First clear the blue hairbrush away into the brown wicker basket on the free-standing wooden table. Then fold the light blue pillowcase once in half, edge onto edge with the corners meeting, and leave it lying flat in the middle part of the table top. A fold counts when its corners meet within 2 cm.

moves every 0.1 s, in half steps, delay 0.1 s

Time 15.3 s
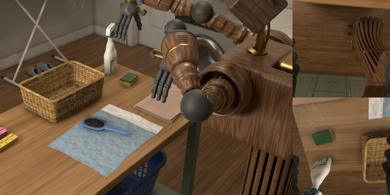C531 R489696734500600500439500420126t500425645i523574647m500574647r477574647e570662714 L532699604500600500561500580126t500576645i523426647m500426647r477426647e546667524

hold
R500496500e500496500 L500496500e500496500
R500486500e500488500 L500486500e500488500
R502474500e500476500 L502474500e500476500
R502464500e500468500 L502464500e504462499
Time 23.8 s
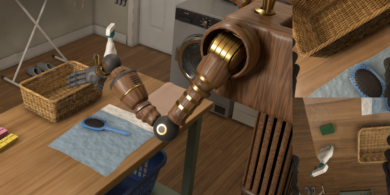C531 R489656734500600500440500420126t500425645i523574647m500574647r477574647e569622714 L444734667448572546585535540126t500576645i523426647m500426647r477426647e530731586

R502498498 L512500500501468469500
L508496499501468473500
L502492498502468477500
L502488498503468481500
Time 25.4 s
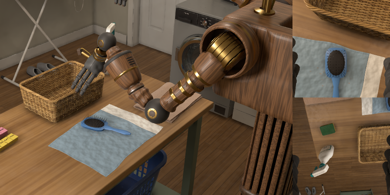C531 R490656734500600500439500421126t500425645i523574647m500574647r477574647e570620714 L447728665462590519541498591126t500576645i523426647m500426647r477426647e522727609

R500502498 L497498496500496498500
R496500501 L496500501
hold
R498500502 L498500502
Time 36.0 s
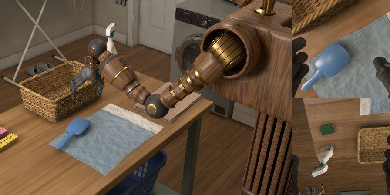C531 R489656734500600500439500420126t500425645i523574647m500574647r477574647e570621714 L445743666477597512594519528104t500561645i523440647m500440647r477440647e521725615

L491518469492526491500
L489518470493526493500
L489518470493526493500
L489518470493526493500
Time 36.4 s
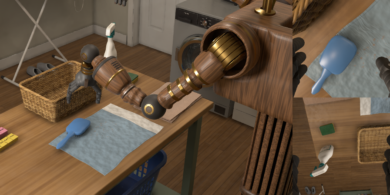C531 R489656734500600500439500420126t500425645i523574647m500574647r477574647e570621714 L443748659485598510599514507108t500564645i523438647m500438647r477438647e518723610

L489520471491526493500
L489520471491526493500
L491520469493524493500
L491518469493524493500
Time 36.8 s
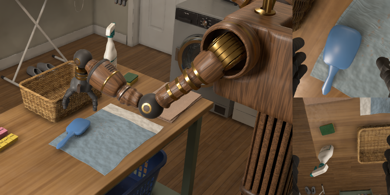C531 R489656734500600500439500420126t500425645i523574647m500574647r477574647e570621714 L440752653493600506599508486108t500564645i523438647m500438647r477438647e515721608

L489516473493524493500
L490516475493522493500
L495512481495516495500
L498506488498510498500
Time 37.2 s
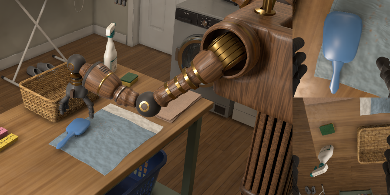C531 R489656734500600500439500420126t500425645i523574647m500574647r477574647e570621714 L438757647499600501595501468108t500564645i523438647m500438647r477438647e513718607

L499502496498506500500
hold
hold
L500502500t500499500r500501500
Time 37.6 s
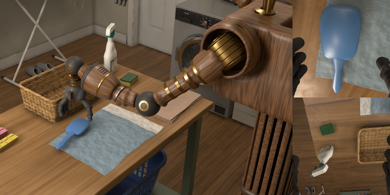C531 R489656734500600500439500420126t500425645i523574647m500574647r477574647e570621714 L437758645500600500593500463108t500564645i523438647m500438647r477438647e512718607

L500520502500498500500t500497500
L501538504t500490501i500504501m500504501r500505501
L501546506t500498500i500499500m500499500r500501500
L501548504t500492501i500504501m500504501r500505501
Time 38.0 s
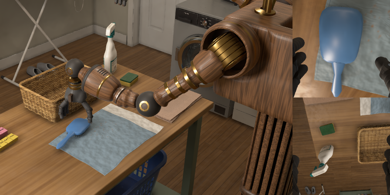C531 R489656734500600500439500420126t500425645i523574647m500574647r477574647e570621714 L437762646500600500593500464104t500561646i523439647m500439647r477440647e513719608

L500544502t500501499i500501499m500501499r500501499
L500540502t500498500i500501500m500501500r500502500
L500536502t500489500i500505500m500505500r500506500
L502532500t500500499i500500499m500500499r500501500
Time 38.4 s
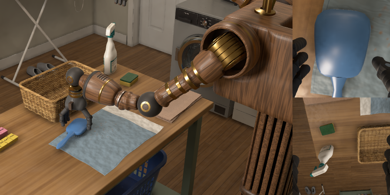C531 R489656734500600500439500420126t500425645i523574647m500574647r477574647e570621714 L437772646500600500593500464099t500558646i523441647m500441647r477443647e514720609

L502518498t500494500i500504500m500504500r500504500
Lt500507499i500498499m500498499r500496499
L500498500r500496500
hold
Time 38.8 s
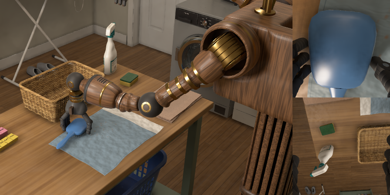C531 R489656734500600500439500420126t500425645i523574647m500574647r477574647e570621714 L437777646500600500593500464092t500553646i523444647m500444647r477446647e515721610

Lt500497500i500504500m500504500r500505500
Lt500494500i500506500m500506500r500505500
Li500506500m500506500
Lt500497500i500506500m500506500r500505500
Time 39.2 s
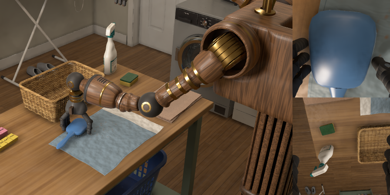C531 R489656734500600500439500420126t500425645i523574647m500574647r477574647e570621714 L437777646500600500593500464092t500555645i523445646m500445646r477446647e515721610

Lt500499500i500506500m500506500r500505500
Li500506500m500506500r500505500
Lt500498500i500506500m500506500r500505500
Lt500497500i500506500m500506500r500505500
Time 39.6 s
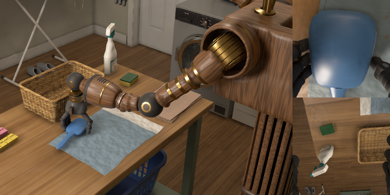C531 R489656734500600500439500420126t500425645i523574647m500574647r477574647e570621714 L437777646500600500593500464083t500553645i523452646m500452646r477451647e515721610

Lt500496500i500505500m500505500r500505500
Lt500495500i500505500m500505500r500505500
Lt500499500i500505500m500501500r500505500
Li500501500r500505500
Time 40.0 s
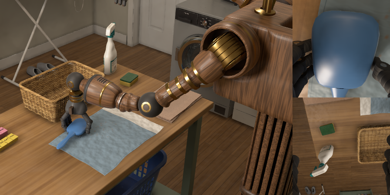C531 R489656734500600500439500420126t500425645i523574647m500574647r477574647e570621714 L437777646500600500593500464076t500551645i523458646m500457646r477457647e515721610

Lr500501500
Lt500488500i500505500m500505500r500504500
Lt500477498i500510499m500511499r500509499
Lt500469495i500515498m500515498r500514498
Lt500475496r500514499
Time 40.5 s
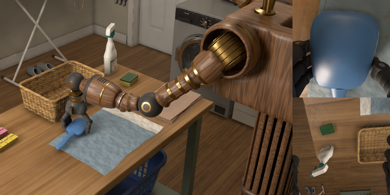C531 R489656734500600500439500420126t500425645i523574647m500574647r477574647e570621714 L437777646500600500593500464068t500546645i523461646m500460646r477460647e515721610

Lt500473495i500517498m500517498r500517498
hold
Li500517498m500516498
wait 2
L500474500502498502500
L500446500507496505500
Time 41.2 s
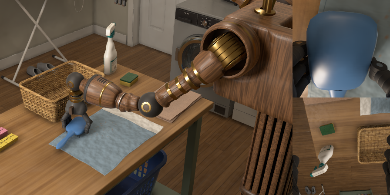C531 R489656734500600500439500420126t500425645i523574647m500574647r477574647e570621714 L437776646500600500593500464065t500544645i523462646m500461646r477461646e515721610

L501418504512492508500
L501402508516490511500
L500392512519488513500
L499392516519488513500
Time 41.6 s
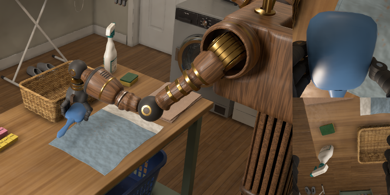C531 R489656734500600500439500420126t500425645i523574647m500574647r477574647e570621714 L437757648492599510595511471065t500544645i523462646m500461646r477461646e515721604

L496394525519488515500
L496398535521488515500
R502498500 L493410554521488515500
R500500498 L488424569519488515500
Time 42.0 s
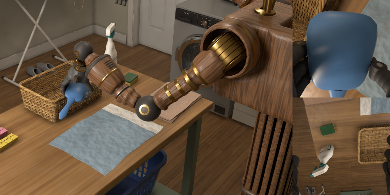C531 R490656734500600500439500420126t500425645i523574647m500574647r477574647e570621714 L436734655479595523595525482065t500544645i523462646m500461646r477461646e512718600

R498500500 L485446586516490511500
L481464599514492510500
L482478605512492510500
L482482605512492510500
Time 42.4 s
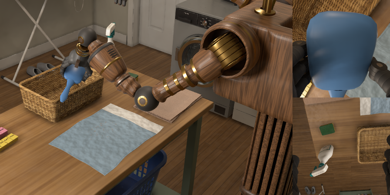C531 R489656734500600500440500420126t500425645i523574647m500574647r477574647e569622714 L432724675469589532594535493065t500544645i523462646m500461646r477461646e511716614

L484484604512492510500
L484484606512494510500
L482490607512494510500
L479498603512492510500
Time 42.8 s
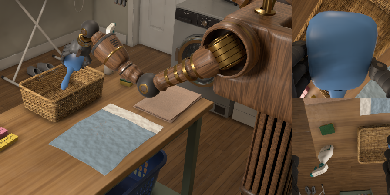C531 R489656734500600500439500420126t500425645i523574647m500574647r477574647e570621714 L427720699461584538591541502065t500544645i523462646m500461646r477461646e513711632

L480520585510494508500
L483540564507496507500
L486556539
L489564518
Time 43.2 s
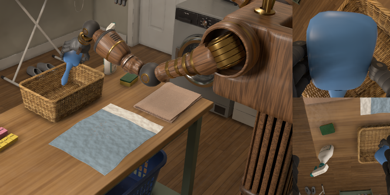C531 R489656734500600500440500420126t500425645i523574647m500574647r477574647e570620714 L423726717456580541589545508065t500544645i523462646m500461646r477461646e515706644

R503496495 L491568508
R502498502 L492570510
L490572512
L490572510
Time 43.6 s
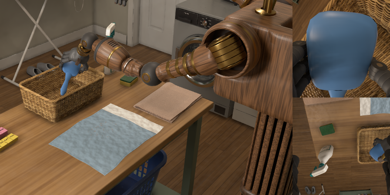C531 R490656733500600500439500420126t500425645i523574647m500574647r477574647e570620714 L421742719456579542589545508065t500544645i523462646m500461646r477461646e516705645

L491570506
R502498498 L492564503
R501498496 L494552503
R501498496 L496538501
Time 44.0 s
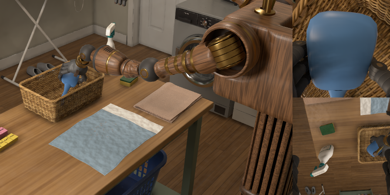C531 R489656734500600500439500420126t500425645i523574647m500574647r477574647e570620714 L419757721456579542589545508065t500544645i523462646m500461646r477461646e514701647

L498520500
hold
L500498498
L502498498
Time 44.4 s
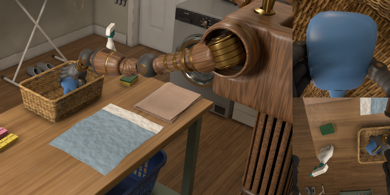C531 R489656734500600500439500420126t500425645i523574647m500574647r477574647e570621714 L418761721456579542589546508065t500544645i523462646m500461646r477461646e513697648

hold
R500500498
hold
hold
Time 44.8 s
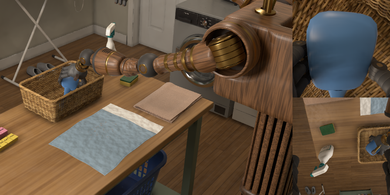C531 R490656734500600500439500420126t500425645i523574647m500574647r477574647e570621714 L418761721455579542589546508065t500544645i523462646m500461646r477461646e513697648

L502498500t500479497i500513498m500512499r500512498
Lt500493500i500504500m500504500r500504500
Lt500501500i500499500m500499500r500499500
Lt500502500i500498500m500498500r500498500
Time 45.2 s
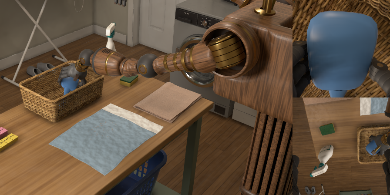C531 R489656734500600500440500420126t500425645i523574647m500574647r477574647e570621714 L418761721455579541589546508067t500546645i523462646m500461646r477461646e513698648

Lt500502500i500497500m500497500r500497500
Lt500503500i500496500m500496500r500496500
Lt500511500i500486500m500486500r500487500
L502498502t500512500m500488500
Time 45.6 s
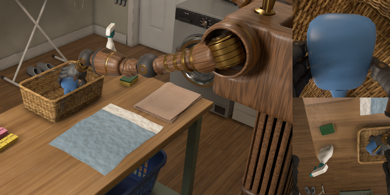C531 R489656734500600500440500420126t500425645i523574647m500574647r477574647e570621714 L418761721455579541589546508075t500549645i523458646m500457646r477457647e513698648

Lt500511499r500491500
L502498500t500503500m500497500
R502498498 Lt500498500
L502498498
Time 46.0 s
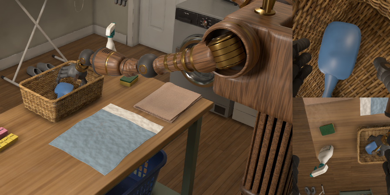C531 R489656733500600500440500420126t500425645i523574647m500574647r477574647e570620714 L418761721455579541589546508095t500559645i523446646m500446646r477447647e513698648

L500498502t500497500
hold
L501500504
hold
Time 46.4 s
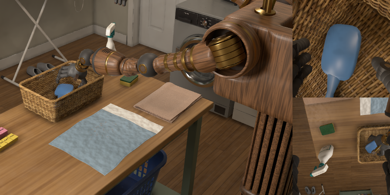C531 R489656734500600500439500420126t500425645i523574647m500574647r477574647e569621714 L418761721455579542589546508092t500556645i523446646m500446646r477446647e513697648

hold
hold
R502498498
R502494498e502488498 L499494496
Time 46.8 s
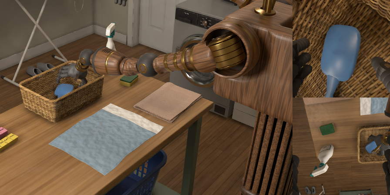C531 R489656734500600500439500420126t500425645i523574647m500574647r477574647e569621714 L418761721455579542589546508092t500556645i523446646m500446646r477446647e512697648

R502482498e502478498 L500482498e500484498
R502466498e500470500 L500464500e500468500
R504456497e496468503 L504456499e502464500
R502460500e500460500 L504462497e500460500
